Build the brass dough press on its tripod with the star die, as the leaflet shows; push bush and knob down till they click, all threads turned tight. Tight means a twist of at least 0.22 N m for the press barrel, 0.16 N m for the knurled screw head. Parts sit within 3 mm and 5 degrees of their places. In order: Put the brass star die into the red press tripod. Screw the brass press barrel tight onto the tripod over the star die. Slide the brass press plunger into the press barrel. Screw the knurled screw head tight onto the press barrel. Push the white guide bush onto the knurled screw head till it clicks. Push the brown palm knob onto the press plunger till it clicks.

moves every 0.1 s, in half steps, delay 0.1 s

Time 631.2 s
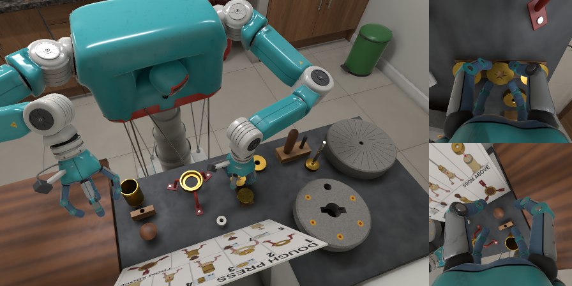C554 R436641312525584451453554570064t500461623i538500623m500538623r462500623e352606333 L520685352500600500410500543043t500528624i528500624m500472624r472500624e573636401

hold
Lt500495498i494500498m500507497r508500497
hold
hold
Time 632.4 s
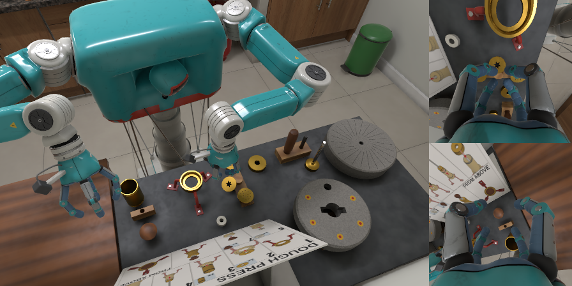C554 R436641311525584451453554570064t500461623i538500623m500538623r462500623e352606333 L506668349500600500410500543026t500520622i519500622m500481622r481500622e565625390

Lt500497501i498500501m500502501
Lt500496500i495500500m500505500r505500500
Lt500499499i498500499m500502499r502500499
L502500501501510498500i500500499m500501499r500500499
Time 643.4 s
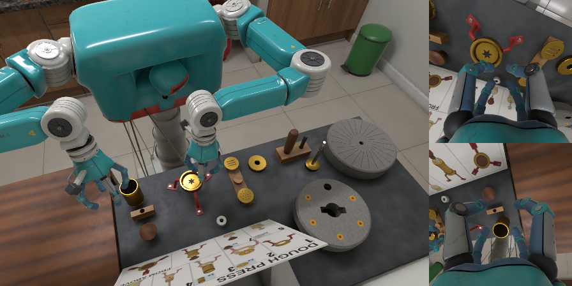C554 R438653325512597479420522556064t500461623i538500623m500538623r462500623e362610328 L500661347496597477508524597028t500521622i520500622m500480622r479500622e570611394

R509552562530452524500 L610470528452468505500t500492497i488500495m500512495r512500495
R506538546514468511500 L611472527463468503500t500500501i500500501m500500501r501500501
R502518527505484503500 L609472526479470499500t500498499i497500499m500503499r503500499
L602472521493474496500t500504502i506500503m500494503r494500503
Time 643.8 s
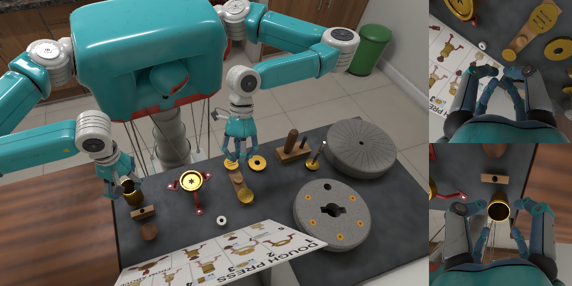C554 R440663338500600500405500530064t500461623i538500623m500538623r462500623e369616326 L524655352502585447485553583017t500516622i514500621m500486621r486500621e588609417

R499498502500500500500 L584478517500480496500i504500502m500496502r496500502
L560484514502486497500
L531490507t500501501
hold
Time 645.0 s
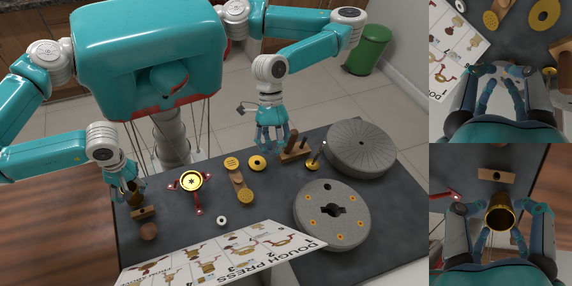C554 R440673338500600500404500529064t500461623i538500623m500538623r462500623e368621326 L541651355512584447476554581024t500519623i518500623m500481623r481500623e593605427

R499512502
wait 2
Rt500504500i496500500m500496500r504500500
Rt500512500i488500500m500488500r512500500
Rt500504499i494500499m500494499r506500499
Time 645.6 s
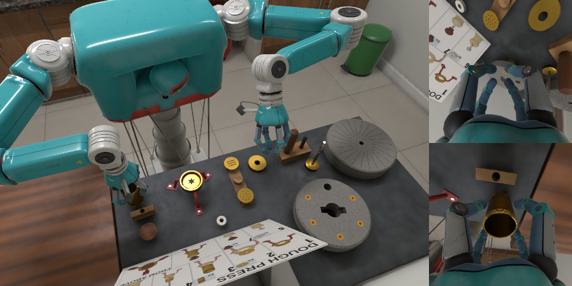C554 R440676338500600500404500529060t500463623i537500623m500537623r463500623e368623326 L541651355512584447476554581024t500519623i518500623m500481623r481500623e593605427

Rt500502500i498500500m500498500r502500500
Rt500501500i499500500m500498500r501500500
Rt500509498i489500497m500490497r511500497
Rt500516495i479500493m500480493r520500493
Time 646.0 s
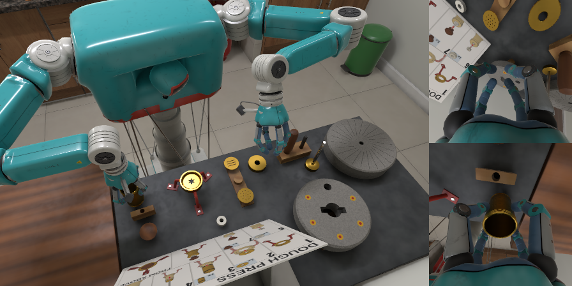C554 R440676338500600500404500529049t500468623i532500623m500530623r469500623e368623326 L541651355512584447476554581024t500519623i518500623m500481623r481500623e593605427

Rt500519493i474500490m500476490r525500490
hold
Ri476500490
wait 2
R499482502
R502464501500498500500
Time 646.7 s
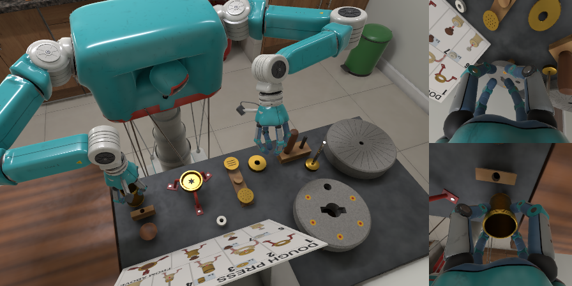C554 R440676338500600500404500529046t500469623i530500622m500528622r471500622e368623326 L541651355512584447476554581024t500519623i518500623m500481623r481500623e593605427

R512436503500494500500
R527414505499492502500
R557412510499488502500
R586422514500486500500
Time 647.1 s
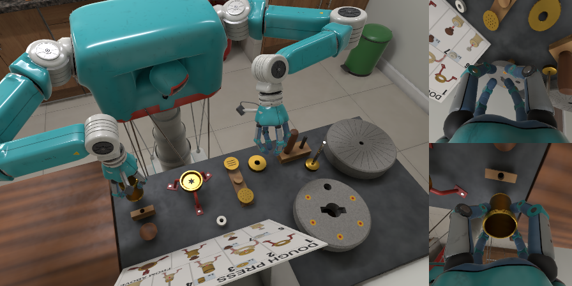C554 R444662338500600500403500525046t500469623i530500622m500529622r471500622e376614324 L541651355512584447476554581024t500519623i518500623m500481623r481500623e593605427

R605440516500484500500
R613456519500484500500
R618472519500484500500
R613484519500486500500
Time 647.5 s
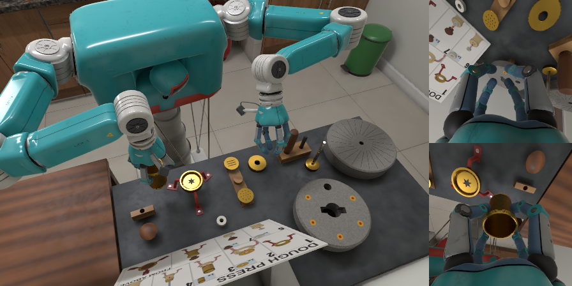C554 R467651342499600500401499513046t500469623i530500622m500529622r471500622e402610323 L541651355512584447476554581024t500519623i518500623m500481623r481500623e593605427

R585502515498490499500
R553516510498494499500
R523512505
hold
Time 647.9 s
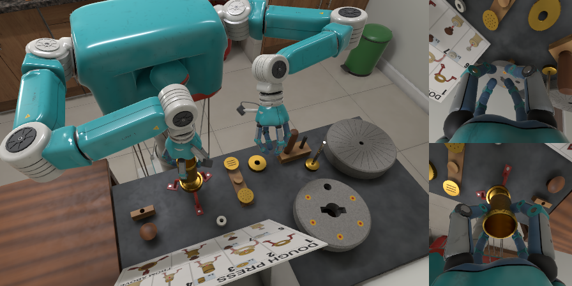C554 R484653344499600500400499506046t500469623i530500622m500529622r471500622e415610326 L541651355512584447476554581024t500519623i518500623m500481623r481500623e593605427

hold
hold
hold
R496510502501500498500
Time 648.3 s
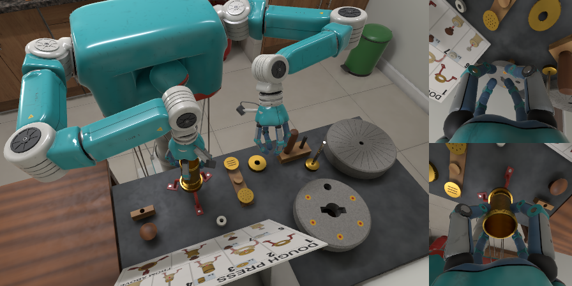C554 R484653344499600500400499506046t500469623i530500622m500529622r471500622e415610326 L541651355512584447476554581024t500519623i518500623m500481623r481500623e593605427

R495524504
R496524502
R499516502500508500500
R501506503500548500500e500500500
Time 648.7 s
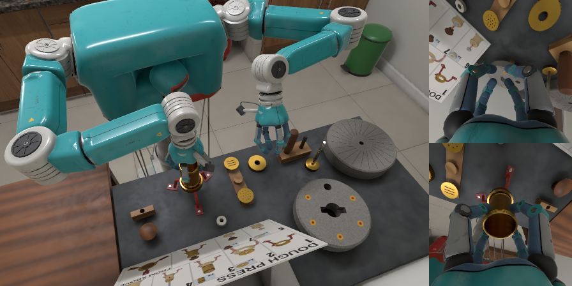C554 R483658344500600500400500507046t500469623i530500622m500529622r471500622e414614326 L541651355512584447476554581024t500519623i518500623m500481623r481500623e593605427

R499500502500590500500
R499498502500610500500
R500498500500614500500
R500498500500616500500
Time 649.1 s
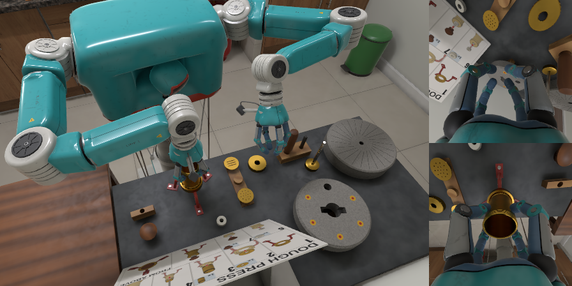C554 R483659344500600500425500567046t500470623i530500622m500529622r471500622e414614326 L541651355512584447476554581024t500519623i518500623m500481623r481500623e593605427

R500498500500616500500
R500498500502616501500e500496500
R498498499502616501500
R498498499500616500500
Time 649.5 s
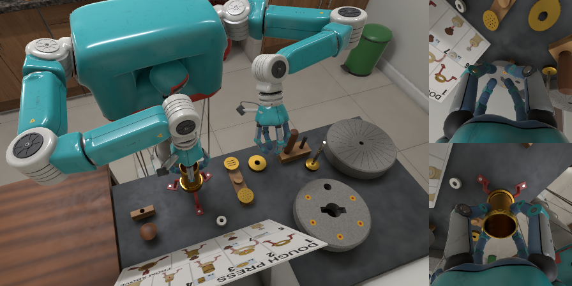C554 R484659344500600500502500600046t500470623i530500622m500529622r471500622e414613326 L541651355512584447476554581024t500519623i518500623m500481623r481500623e593605427

R497498501500616500500
R497498501502616501500
R497498501502616501500
R497498501500616500500
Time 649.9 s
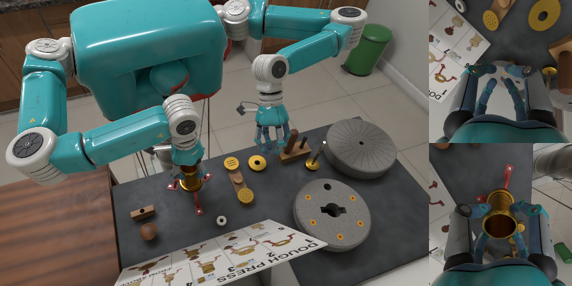C554 R484659344500600500578500563046t500470623i530500622m500529622r471500622e414614326 L541651355511584447476554581024t500519623i518500623m500481623r481500623e593605427

R497498501500614500500e500496500
R497498501502614501500
R497498501500616500500
R497498501500616500500
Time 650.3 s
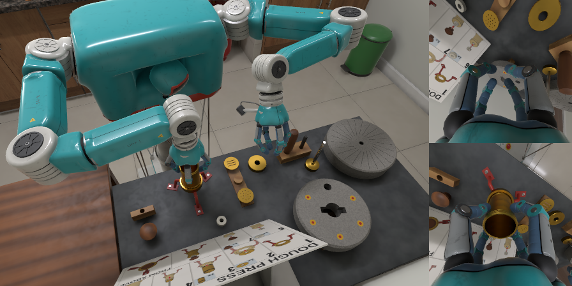C554 R484659344500600500598500482046t500470623i530500622m500529622r471500622e414613326 L541651355512584447476554581024t500519623i518500623m500481623r481500623e593605427

R496498502501616498500
R496498502501616498500
R496498502500614500500e498498499
R498498503502616501500
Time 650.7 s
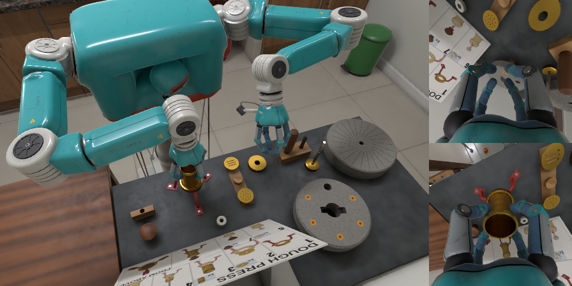C554 R484659344500600500560500420046t500470623i530500622m500529622r471500622e414614326 L541651355511584447476554581024t500519623i518500623m500481623r481500623e593605427

R498498503500616500500
R498498503500616500500
R498498503500614500500
R499498502501614498500e500498500
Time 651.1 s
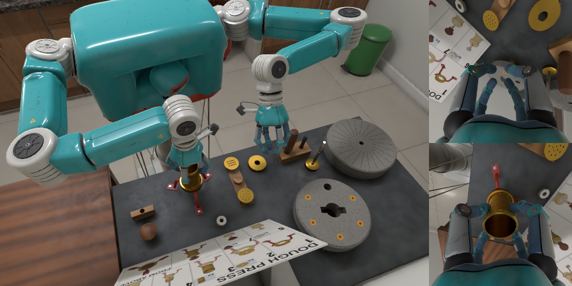C554 R483659344500600500467500406046t500470623i530500622m500529622r471500622e414614326 L541651355512584447476554581024t500519623i518500623m500481623r481500623e593605427

R499498502500608500500
R499498502500568500500
R499498502500526500500
hold
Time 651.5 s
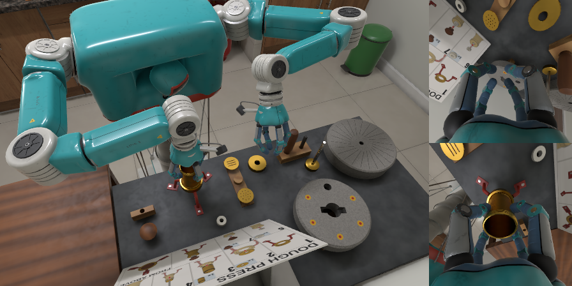C554 R483659344500600500418500442046t500470623i530500622m500529622r471500622e414614326 L541651355512584447476554581024t500519623i518500623m500481623r481500623e593605427

hold
R499496502
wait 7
Rt500517494i477500491m500479492r522500491
R499498502t500508498i489500497m500489497r511500497
R499498502500498500500t500499500i500500501m500500501r500500501
Rt500498500i501500500m500501500r499500500
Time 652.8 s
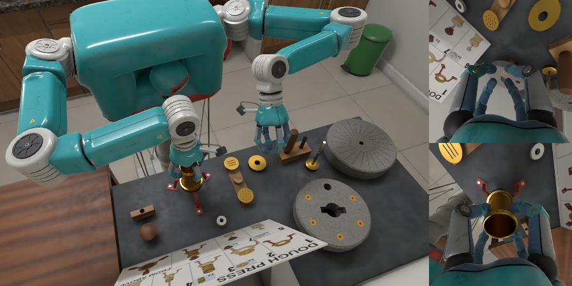C554 R483659344500600500418500442047t500469623i531500623m500529623r470500623e414614326 L541651355512584447476554581024t500519623i518500623m500481623r481500623e593605427

R499500502500490500500t500497500i502500500m500503500r497500500
R501500503498450499500t500497499i503500499m500503499r497500499
R502500501498406499500t500498500
R502498501500386500500m500502500
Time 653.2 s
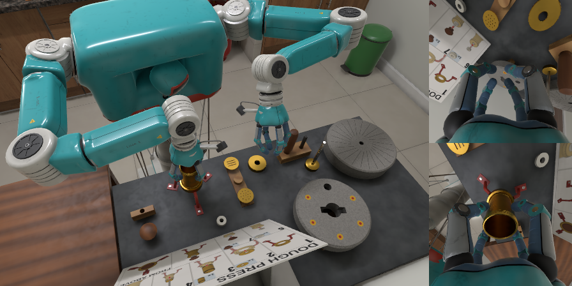C554 R483659344500600500444500417054t500465623i534500623m500532622r467500622e414614326 L541651355512584447476554581024t500519623i518500623m500481623r481500623e593605427

R499496502500382500500i502500500m500502500r498500500
R499496502498380499500m500503501r498500501
R499498502498380499500t500499500r498500501
R501498503500382500500
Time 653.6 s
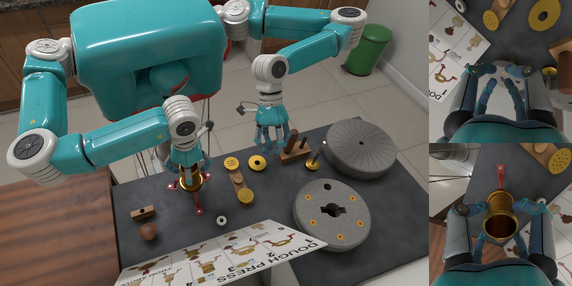C554 R483659344500600500529500404057t500465623i535500623m500535623r465500623e414615326 L541651355512584447476554581024t500519623i518500623m500481623r481500623e593605427

R501496503500382500500r499500500
R499496502498382499500i501500501m500501500e500492500
R499498502498380499500
R499498502499380502500
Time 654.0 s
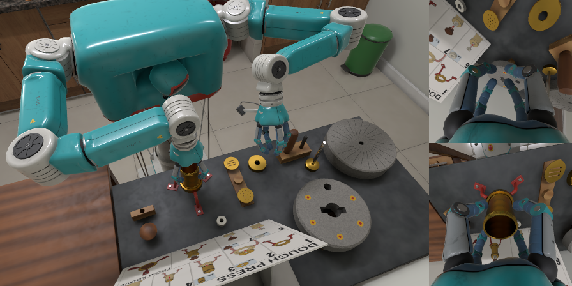C554 R484659344501600500593499463059t500464623i536500623m500536623r464500623e414614326 L541651355512584447476554581024t500519623i518500623m500481623r481500623e593605427

R500498500499380502500
R500496500500382500500
R499496502500382500500
R499498502498382499500
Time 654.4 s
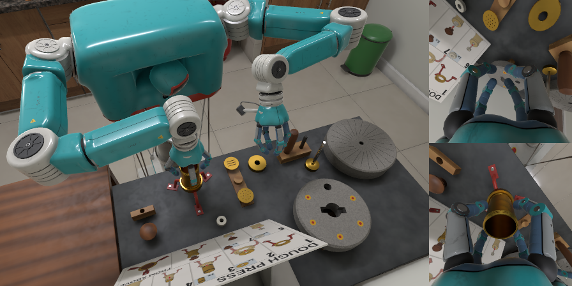C554 R484659344500600500592500538059t500464623i536500623m500536623r464500623e414614326 L541651355512584447476554581024t500519623i518500623m500481623r481500623e593605427

R499498502498382499500
R499498502500380500500
R499498502500380500500
R501498503498382499500e498494499
